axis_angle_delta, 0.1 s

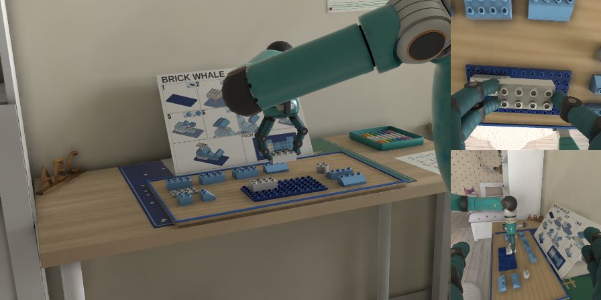R 397 -116 1121, 33 94 -12, 94 -32 6, 126, tips 0 -75 146, 12 74 147, -12 74 147. L 457 280 839, 1 0 -100, -8 -100 0, 57, tips 0 38 145, 12 -37 147, -12 -37 147. Base. Camera -735 942 1228, 89 -38 -27, -41 -91 -5

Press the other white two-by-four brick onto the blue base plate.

right position: 0.0 0.0 0.1
left position: -3.2 4.3 -0.9; rotation: -0.15 0.69 -0.70 0.5; gripper: 4.2; thumb: 0.0 -2.7 -0.7; index: 0.0 2.2 -0.4; middle: 0.0 2.2 -0.4
base: 0.0 0.0 0.0
